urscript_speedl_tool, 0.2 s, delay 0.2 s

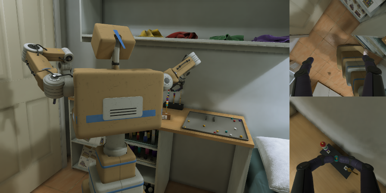R 280 372 1670, -20 82 53, 94 0 35, 9, tips 0 -16 130, 0 9 130. L -494 385 1252, 0 100 0, 91 0 41, 126, tips 0 75 146, 0 -74 147. Base. Camera 521, 1 25 97, 100 -5 0

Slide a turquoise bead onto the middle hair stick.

speedl(in_tool([-0.005, 0.000, 0.006, 0.00, 0.00, 0.00]), a=5) # right
rq_move(255) # right
set_thumb([0.000, 0.000, 0.000]) # right
set_index([0.000, 0.000, 0.000]) # right
speedl(in_tool([0.000, 0.000, 0.000, 0.00, 0.00, 0.00]), a=5) # left
rq_move(0) # left
set_thumb([0.000, 0.000, 0.000]) # left
set_index([0.000, 0.000, 0.000]) # left
set_base([0.000, 0.000, 0.00])
